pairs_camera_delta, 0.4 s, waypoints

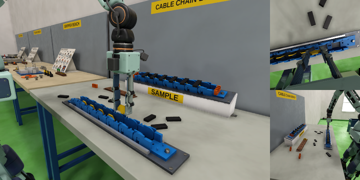R -43 56 524, -3 96 27, 74 20 -64, 45. Base. Camera 282, 2 -96 -26

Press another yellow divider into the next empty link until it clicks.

position x=-1 y=+40 z=-2 rotation rx=-0.1 ry=+2.4 rz=+0.7 grip=-9 | base forward=+0 left=+0 turn_left=+0.0
